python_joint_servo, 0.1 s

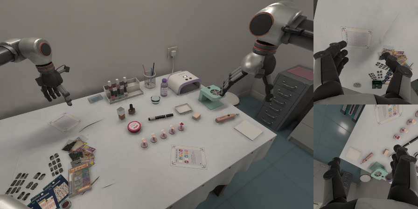R joints 105 16 -90 77 103 -97 -29, 663 -94 281, 0 0 -100, 0 100 0, 126, tips 0 -75 145, 23 74 147, 0 74 147, -23 74 147. L joints 109 78 -110 66 -86 90 -109, 501 659 160, 0 -1 -100, -11 -99 1, 90, tips 0 55 145, 23 -53 147, 0 -53 147, -23 -53 147. Torso joints 599. Base. Camera 129 32 591, 73 29 -63, 37 -93 0
right.servo_j([1.839, 0.284, -1.572, 1.340, 1.806, -1.699, -0.499])
right.gripper.move(0.126)
right.move_thumb(0.000, -0.075, 0.145)
right.move_index(0.023, 0.074, 0.147)
right.move_middle(0.000, 0.074, 0.147)
right.move_ring(-0.023, 0.074, 0.147)
left.servo_j([1.904, 1.365, -1.928, 1.153, -1.493, 1.575, -1.905])
left.gripper.move(0.090)
left.move_thumb(0.000, 0.055, 0.145)
left.move_index(0.023, -0.053, 0.147)
left.move_middle(0.000, -0.053, 0.147)
left.move_ring(-0.023, -0.053, 0.147)
torso.move(0.599)
base.move(0.000, 0.000, 0.000)

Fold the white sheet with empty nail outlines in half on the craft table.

left.servo_j([1.820, 1.383, -1.940, 1.101, -1.470, 1.479, -1.985])
left.gripper.move(0.091)
left.move_index(0.023, -0.054, 0.147)
left.move_middle(0.000, -0.054, 0.147)
left.move_ring(-0.023, -0.054, 0.147)
